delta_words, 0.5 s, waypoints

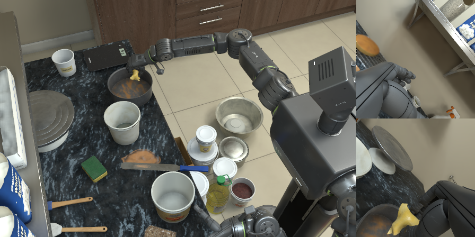R -184 1063 1078, -27 95 16, -96 -27 -6, 18, tips 13 13 105, 17 44 106, 3 44 107, -11 40 103, -23 40 92. L 37 909 354, -88 -1 48, 47 -13 87, 81, tips 13 10 103, 18 -89 104, 3 -89 105, -11 -90 102, -24 -88 86. Camera 1255, 1 79 62, 100 -1 0

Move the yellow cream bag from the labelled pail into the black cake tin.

R left 24 down 105 away 62 tipnear 3 cw 18 tipleft 5 close 15t501524495i499489495m501492496r500499499l500500500 L right 0
